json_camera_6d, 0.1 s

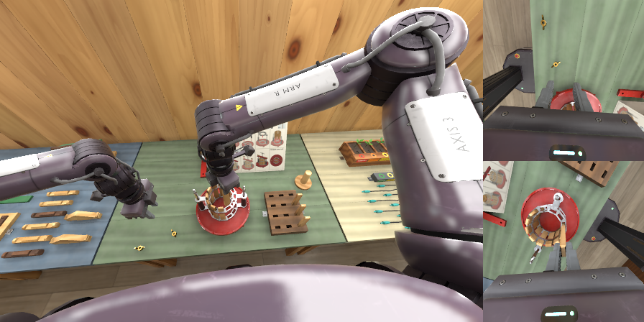R -54 92 534, -1 62 79, 57 65 -51, 9. L -315 173 569, 0 61 79, -7 -79 61, 34. Base. Camera 776, 0 -62 -79
{"right": {"position": [-0.054, 0.092, 0.534], "rotation": [0.822, -0.444, 0.357, 0.570, 0.647, -0.506], "gripper": 0.009}, "left": {"position": [-0.315, 0.173, 0.569], "rotation": [-0.997, 0.058, -0.043, -0.072, -0.788, 0.611], "gripper": 0.034}, "base": [0.000, 0.000, 0.000]}

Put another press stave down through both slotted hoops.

{"right": {"position": [-0.054, 0.098, 0.541], "rotation": [0.822, -0.449, 0.351, 0.570, 0.643, -0.511], "gripper": 0.000}, "left": {"position": [-0.315, 0.174, 0.569], "rotation": [-0.997, 0.058, -0.042, -0.072, -0.788, 0.611], "gripper": 0.034}, "base": [0.000, 0.000, 0.000]}
